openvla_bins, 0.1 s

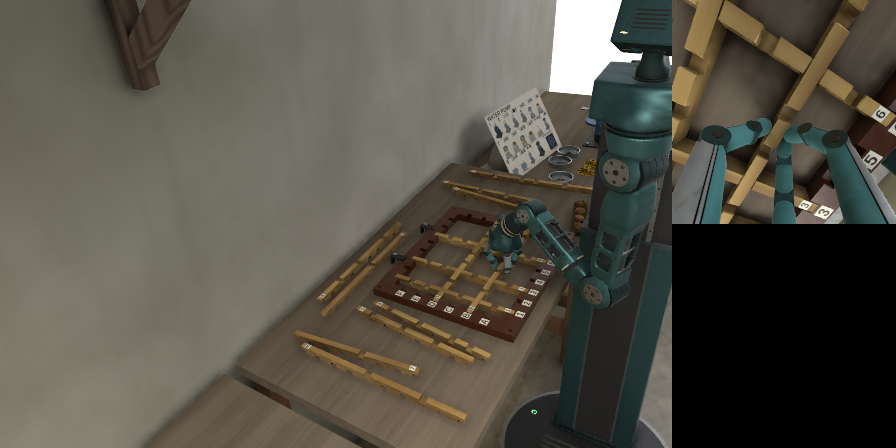R 511 132 1674, 18 77 61, 81 23 -54, 12, tips 0 -26 152, 7 4 148, -7 4 152. Base. Camera 1072, -12 -84 -52

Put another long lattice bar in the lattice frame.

128 127 128 128 128 128 32 128 126 128 132 130 129 125 130 128 128 128 128
